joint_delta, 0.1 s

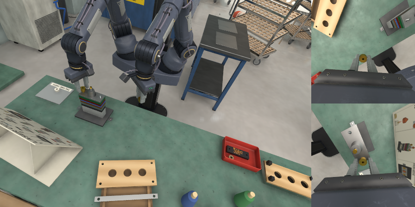R joints -33 43 -39 86 7 59 107, 524 -177 974, 0 0 -100, 95 -32 0, 32. L joints -45 44 -46 81 11 68 144, 519 108 1032, 0 0 -100, -63 -77 0, 22. Torso joints 534. Base. Camera 1032 253 1576, -68 -10 -73, -30 94 16

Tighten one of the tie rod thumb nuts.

R539480566501443497276500 L500500500500500500500478 B500500500
